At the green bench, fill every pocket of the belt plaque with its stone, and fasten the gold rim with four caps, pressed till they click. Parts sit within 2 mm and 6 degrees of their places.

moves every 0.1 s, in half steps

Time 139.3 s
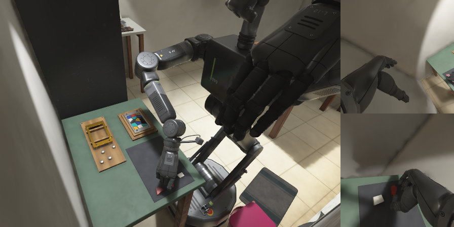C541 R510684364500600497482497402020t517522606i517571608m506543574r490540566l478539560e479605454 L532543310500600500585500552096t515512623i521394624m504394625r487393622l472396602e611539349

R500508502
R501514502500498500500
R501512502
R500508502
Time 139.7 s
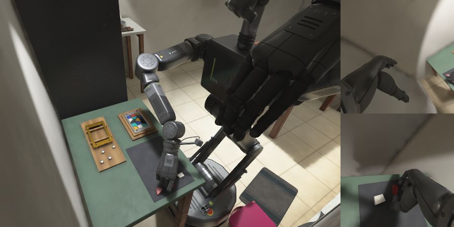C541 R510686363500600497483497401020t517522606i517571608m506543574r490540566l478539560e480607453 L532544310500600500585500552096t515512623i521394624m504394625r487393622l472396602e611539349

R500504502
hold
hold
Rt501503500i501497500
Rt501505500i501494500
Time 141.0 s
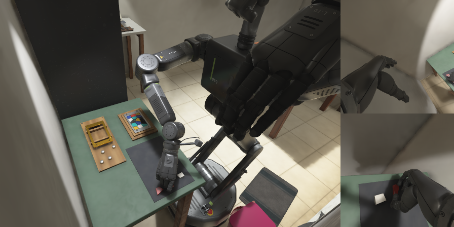C541 R510687364500600497483497401014t517526607i518566608m506543571r490540563l479539557e480607453 L532543310500600500585500552096t515512623i521394624m504394625r487393622l472396602e611539349

Rm500500497l500500498
Rm500500497r500500497l500500498
R500494502
R500484502m500500497r500501498l500501498
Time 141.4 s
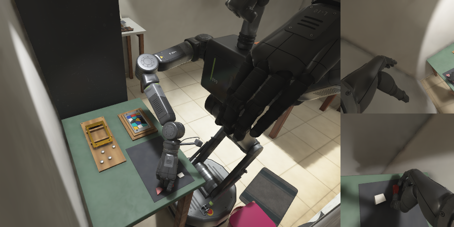C541 R510687364500600497483497401014t517526607i517566608m507543567r490540560l479539554e480607453 L532544310500600500585500552096t515512623i521394624m504394625r487393622l472396602e611539349

R499470506500506500500
R495456511500514500500
R488454524500528500500m500501499r500501499l500501499
R481462539500548500500
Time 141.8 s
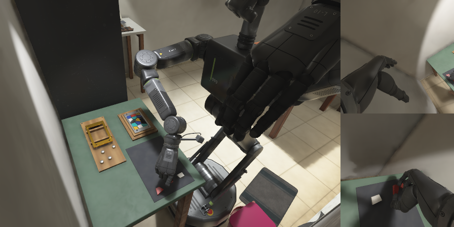C541 R509680366499600497473497404014t517526607i517566608m507544565r490541558l479540553e478603455 L532544310500600500585500552096t515512623i521394624m504394625r487393622l472396602e611539349

R474476551500566500500
R468488558500576500500
R467496560500580500500
R467500562502582500500
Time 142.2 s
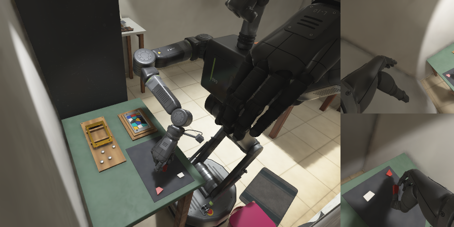C541 R503677376498600497430497429015t517526607i517566608m506544565r490542558l478541552e477604457 L532543310500600500585500552096t515512623i521394624m504394625r487393622l472396602e611539349

R467500562502582500500
R467500562502582500500
R469500563502582500500
R469500563502582500500
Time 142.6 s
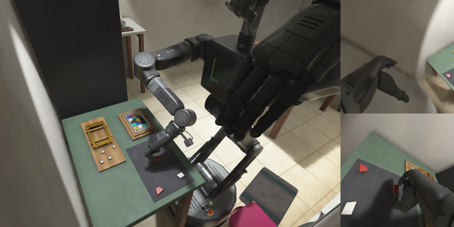C541 R496677389498600499402497480015t517526607i517566608m506544565r490542558l478541552e477608457 L533544310500600500585500552096t515512623i521394624m504394625r487393622l472396602e611539349

R467500562502582500500
R467500562502584500500e504494493
R465500564502582500500e500460492
R465498562502582500500e500440490
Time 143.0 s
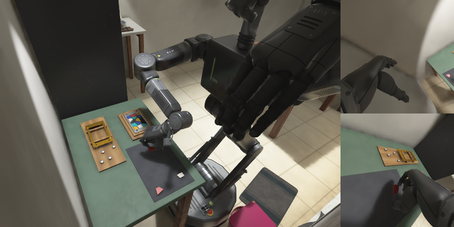C541 R489677401497600501407497536015t517526607i517566608m506544565r490542558l478541552e477607457 L532544310500600500585500552096t515512623i521394624m504394625r487393622l472396602e611539349

R465498562502582500500e499446496
R467498562502584500500e494472507
R467498562500582498500e487482522
R465498562500582498500e482492531
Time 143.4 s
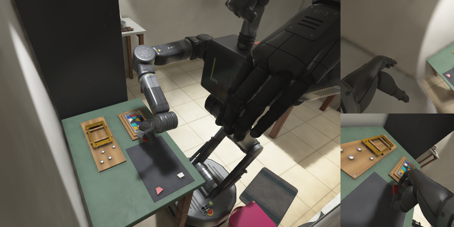C541 R482677414498600503443497582015t517526607i517566608m506544565r490542558l478541552e475599459 L533543310500600500585500552096t515512623i521394624m504394625r487393622l472396602e611539349

R465498562500582500500
R466500564500582500500
R467498562500580500500e475508554
R465498562500580500500e477492552
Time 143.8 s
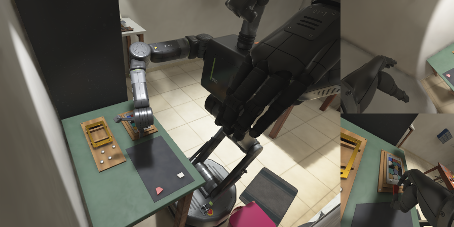C541 R474677426500600503498497600015t517526607i517566608m506544565r490542558l478541552e470600469 L532544310500600500585500552096t515512623i521394624m504394625r487393622l472396602e611539349

R465498562500582500500e478492559
R465498562500582500500e478502567
R467500562500580498500
R467506562500578498500
